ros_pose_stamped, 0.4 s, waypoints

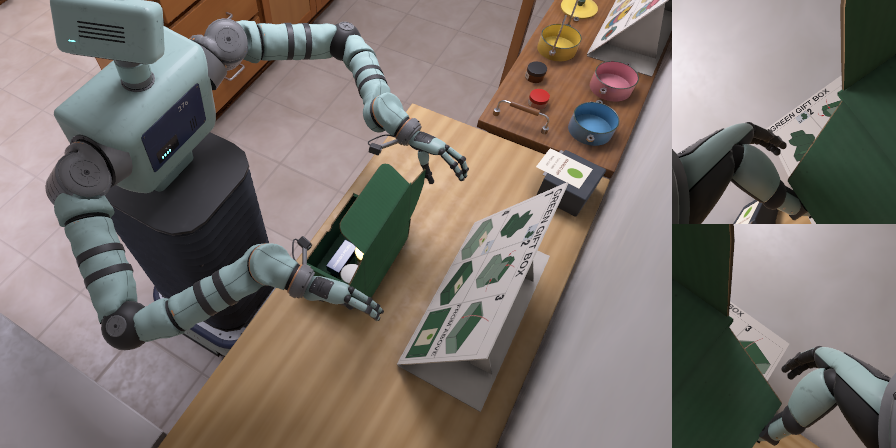R 670 -142 193, 62 20 -76, 78 -8 62, 69, tips 11 -2 104, 18 81 105, 3 80 105. L 674 222 193, 61 -22 -76, -78 -6 -62, 70, tips 12 2 105, 17 -81 106, 3 -80 106. Base. Camera 877 -507 1130, -31 45 -84, 85 52 -4
right_pose: {position: {x: 0.6698, y: -0.1422, z: 0.1931}, orientation: {x: 0.665, y: 0.662, z: 0.309, w: 0.156}}
right_gripper: {position: 0.0695}
right_thumb: {thumb_x: 0.0110, thumb_y: -0.0016, thumb_z: 0.1043}
right_index: {index_x: 0.0177, index_y: 0.0807, index_z: 0.1051}
right_middle: {middle_x: 0.0034, middle_y: 0.0803, middle_z: 0.1054}
left_pose: {position: {x: 0.6736, y: 0.2218, z: 0.1931}, orientation: {x: -0.657, y: 0.669, z: -0.312, w: 0.153}}
left_gripper: {position: 0.0696}
left_thumb: {thumb_x: 0.0123, thumb_y: 0.0017, thumb_z: 0.1046}
left_index: {index_x: 0.0173, index_y: -0.0805, index_z: 0.1058}
left_middle: {middle_x: 0.0035, middle_y: -0.0804, middle_z: 0.1056}
base: {forward: 0.0000, left: 0.0000, turn_left: 0.000}

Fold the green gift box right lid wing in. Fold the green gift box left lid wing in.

right_pose: {position: {x: 0.6384, y: -0.1276, z: 0.1942}, orientation: {x: 0.665, y: 0.661, z: 0.310, w: 0.155}}
right_gripper: {position: 0.0700}
right_thumb: {thumb_x: 0.0142, thumb_y: -0.0019, thumb_z: 0.1048}
right_index: {index_x: 0.0176, index_y: 0.0802, index_z: 0.1051}
right_middle: {middle_x: 0.0034, middle_y: 0.0802, middle_z: 0.1054}
left_pose: {position: {x: 0.6421, y: 0.2092, z: 0.1942}, orientation: {x: -0.657, y: 0.668, z: -0.312, w: 0.154}}
left_gripper: {position: 0.0701}
left_thumb: {thumb_x: 0.0141, thumb_y: 0.0022, thumb_z: 0.1043}
left_index: {index_x: 0.0173, index_y: -0.0799, index_z: 0.1056}
left_middle: {middle_x: 0.0035, middle_y: -0.0806, middle_z: 0.1056}
base: {forward: 0.0001, left: 0.0001, turn_left: 0.000}
